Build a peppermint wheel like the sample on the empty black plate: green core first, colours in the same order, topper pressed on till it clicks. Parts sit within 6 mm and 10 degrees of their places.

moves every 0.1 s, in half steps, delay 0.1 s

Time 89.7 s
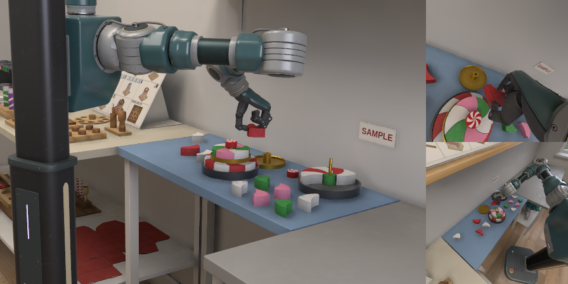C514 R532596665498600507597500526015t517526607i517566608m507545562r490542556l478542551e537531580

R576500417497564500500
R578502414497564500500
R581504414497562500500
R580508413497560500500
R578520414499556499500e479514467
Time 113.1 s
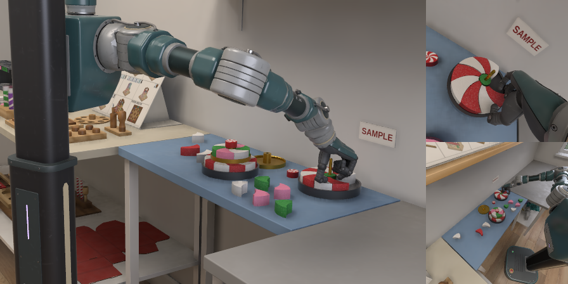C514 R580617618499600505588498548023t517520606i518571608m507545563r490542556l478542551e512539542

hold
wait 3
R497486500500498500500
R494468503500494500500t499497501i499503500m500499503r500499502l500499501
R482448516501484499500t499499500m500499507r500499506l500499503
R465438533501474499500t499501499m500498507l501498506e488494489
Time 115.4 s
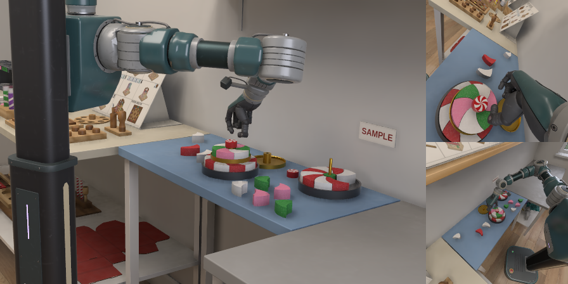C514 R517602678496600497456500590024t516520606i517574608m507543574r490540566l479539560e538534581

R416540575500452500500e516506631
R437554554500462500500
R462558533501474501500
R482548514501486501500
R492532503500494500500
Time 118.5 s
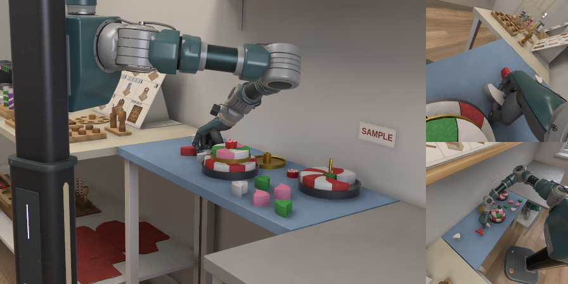C514 R499624696497600496422500563014t518526607i517566608m507543566r491540559l479539553e541542614

R497500497
R497492497m500501498r500501499l500501499
R497478497e501486499
R499456499500504500500
R501434496500510500500m500501500r500501499l500501499
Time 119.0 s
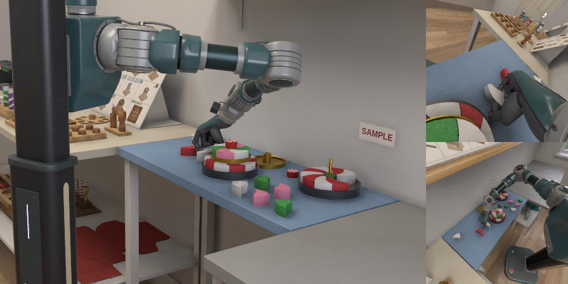C514 R499621696497600496423500563015t518526607i517566608m507544563r490541557l478541552e541541614

R509414490500516500500
R520400481500520500500
R538408464500524500500r499501499
R559432448500528500500e492480406
R575462433499530501500e483490397
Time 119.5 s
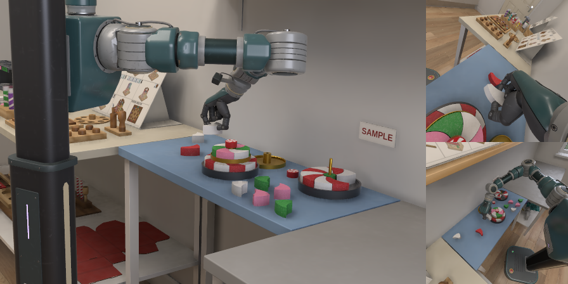C514 R506599690496600497435500576015t518526607i517566608m507545563r490542556l478542551e541533601

R585484428499530501500
R587496425499532499500
R587498425499534499500
R586498424500534500500
R587500425500534500500
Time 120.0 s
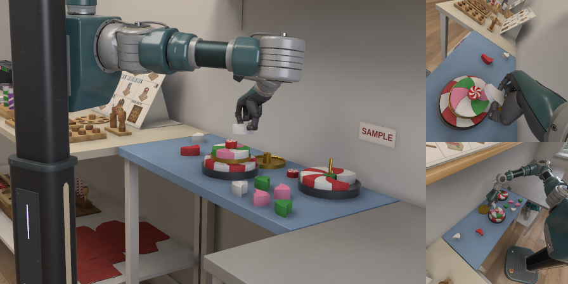C514 R528596671495600498460500592015t518526607i517566608m507545563r489543556l478542551e535533574

R587500425499536499500
R587498425499536499500
R587498425500534500500e464514451
R587498425500534500500
R587498425499534499500
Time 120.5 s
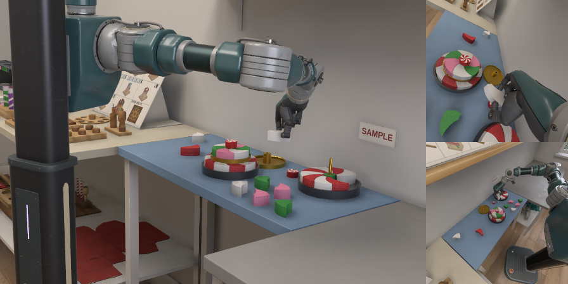C514 R552596651494600500490500600015t518526607i517566608m507545563r489543556l478542551e526535557

R586498424497532500500
R587498425500532500500
R587500425500530500500
R583510427499528499500e494508495
R579526431499526499500
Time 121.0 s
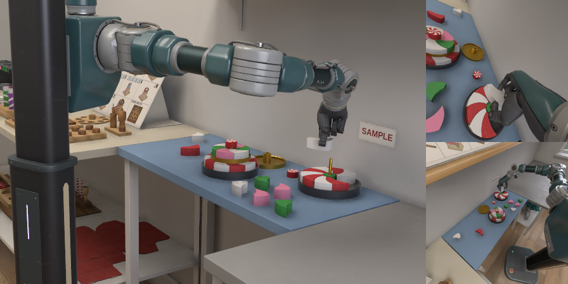C514 R576596631493600501519500598015t518526607i517566608m507545563r489543556l478542551e520536550

R564544445499522499500
R540558466499516499500
R516554485499510499500t499505498i502491496
R504538496500506500500
R499522499
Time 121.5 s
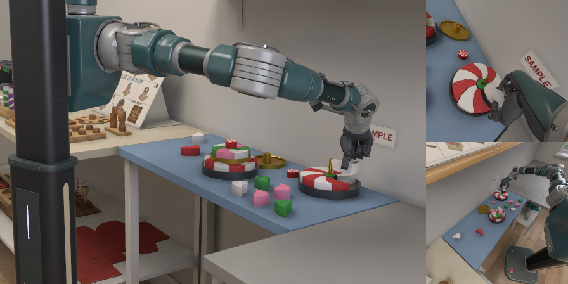C514 R588609621493600501534501594015t517526607i518566608m507545563r489543556l478542551e521537551

R497510500
R496502502
hold
hold
R497498500
hold
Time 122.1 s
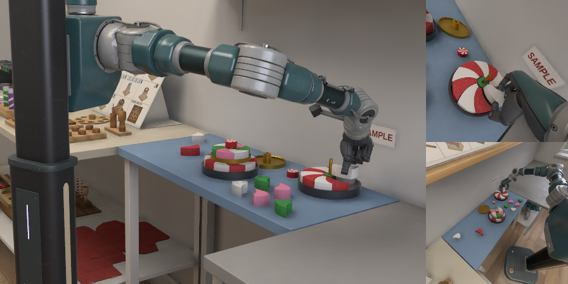C514 R588611621493600501535501594015t517526607i518566608m507545563r489543556l478542551e522537552

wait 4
R496496502
hold
hold
hold
R499502499500506497500
R497508500501510496500
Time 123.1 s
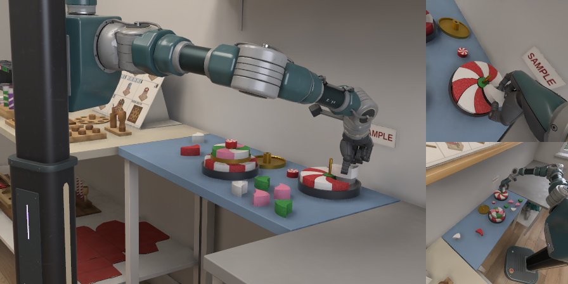C514 R588611621494600502535501594015t517526607i518566608m507545563r489543556l478542551e522537552

R497512500501508496500
R496512499501504499500
R496516499501506499500
R493516499501508499500
R491514498500508500500
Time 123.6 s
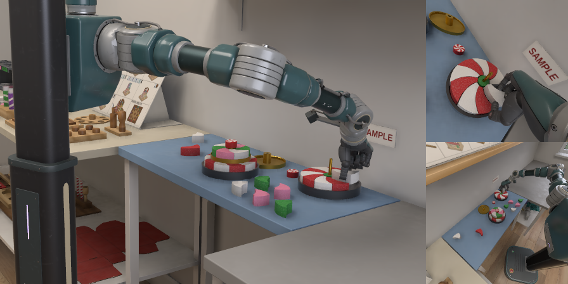C514 R588615621496600503542499591015t517526607i518566608m507545563r489543556l478542551e521537551

R494506497500506500500t500504498i501493497
R497502500t500501499i500498499
Rt500499500i500501500
Rt500498500
R497498500t500497500i500502500
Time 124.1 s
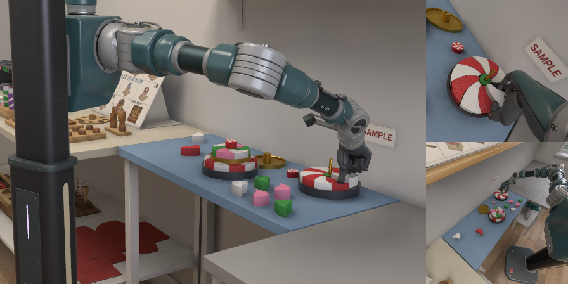C514 R587617621496600503545499589016t517526606i518567608m507545563r489543556l478542551e521537551

Rt500497500i500503500
Rt499496501i499504500
Rt499496501i500503500
Rt499497500
hold
hold
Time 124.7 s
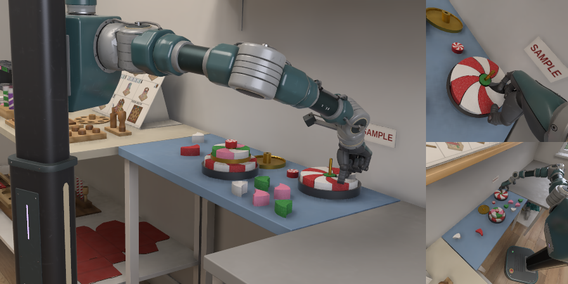C514 R587617621496600503545499589024t516520607i518572609m507545563r489543556l478542551e521537551

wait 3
R496484502
R494466503500498500500t500497501i499503500m500499503r500499502l500499501
R482448514500494500500t500499500i499503499m500499507r501497503l501498505
R464440527500490500500t500501500i499502499m500498507r500498506l500499503
R440450551500486500500m500500506r500499504l501499506e494498492
